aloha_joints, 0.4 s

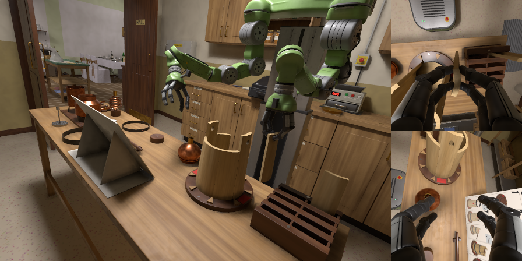R joints 26 -14 72 51 84 -127 24, 542 -250 273, 32 53 -79, 93 -1 38, 83, tips 18 -50 147, 18 50 147, -18 50 147, -18 -50 147. L joints -7 -32 86 58 57 -149 -29, 445 165 250, 0 6 -100, 10 99 6, 4, tips 19 10 145, 18 -11 145, -18 -10 146, -18 10 146. Torso joints 781. Base. Camera 1134 391 484, -71 -61 -35, -68 72 11
[-0.130, -0.552, 1.506, 1.017, 0.998, -2.600, -0.506, 0.03, 0.019, 0.010, 0.145, 0.018, -0.011, 0.145, -0.018, -0.010, 0.146, -0.018, 0.010, 0.146, 0.453, -0.241, 1.256, 0.889, 1.468, -2.216, 0.413, 0.66, 0.018, -0.050, 0.147, 0.018, 0.050, 0.147, -0.018, 0.050, 0.147, -0.018, -0.050, 0.147, 0.781, 0.000, 0.000, 0.000]

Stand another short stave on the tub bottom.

[-0.217, -0.470, 1.509, 0.889, 1.002, -2.585, 0.091, 0.00, 0.019, -0.021, 0.124, 0.018, 0.032, 0.112, -0.018, 0.034, 0.112, -0.018, -0.035, 0.111, 0.453, -0.241, 1.257, 0.888, 1.469, -2.217, 0.414, 0.66, 0.018, -0.050, 0.147, 0.018, 0.050, 0.147, -0.018, 0.049, 0.147, -0.018, -0.050, 0.147, 0.781, 0.000, 0.000, 0.000]
